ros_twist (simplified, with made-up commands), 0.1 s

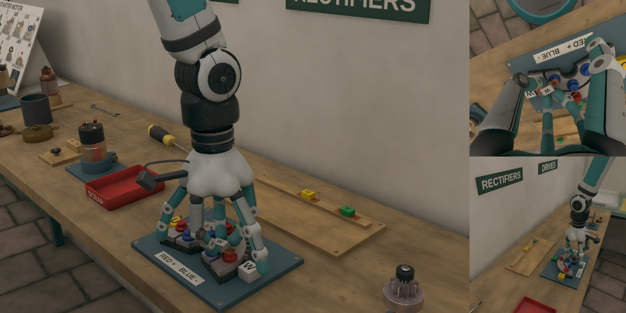R 464 -65 877, -1 -3 -100, 94 34 -2, 21, tips 0 -19 146, 90 -30 144, 10 15 146, -11 14 146, -91 -29 144. Camera 98 -645 1309, 52 76 -40, 81 -59 -5

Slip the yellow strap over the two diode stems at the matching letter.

twist: {linear: {x: 0.000, y: 0.000, z: 0.000}, angular: {x: 0.00, y: 0.00, z: 0.00}}
gripper: {position: 0.025}
thumb: {thumb_x: 0.000, thumb_y: 0.000, thumb_z: 0.000}
index: {index_x: 0.067, index_y: -0.018, index_z: -0.039}
middle: {middle_x: 0.000, middle_y: 0.000, middle_z: 0.000}
ring: {ring_x: 0.000, ring_y: 0.000, ring_z: 0.000}
little: {little_x: -0.052, little_y: -0.020, little_z: -0.034}
